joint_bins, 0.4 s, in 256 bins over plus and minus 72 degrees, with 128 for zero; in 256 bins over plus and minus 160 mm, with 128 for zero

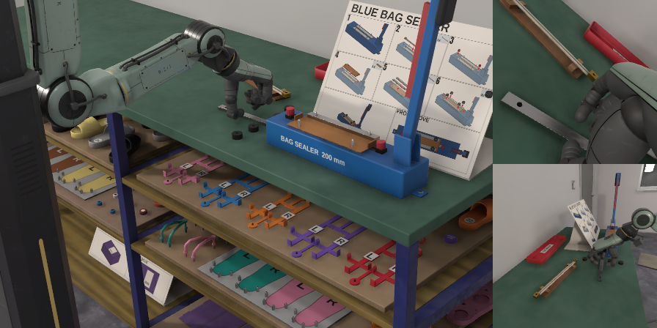R joints 5 -11 113 3 -62 -5, 512 -6 12, 5 0 -100, 100 0 5, 15, tips 22 31 129, 23 79 130, 8 52 84, -14 50 73. Torso joints 715. Base. Camera -673 -1318 795, 59 66 -46, 73 -68 -5

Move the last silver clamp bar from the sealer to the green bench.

147 133 138 140 110 111 23 128 130 128 128 128 128 127 128 130 128 127 131 128 128 128 128
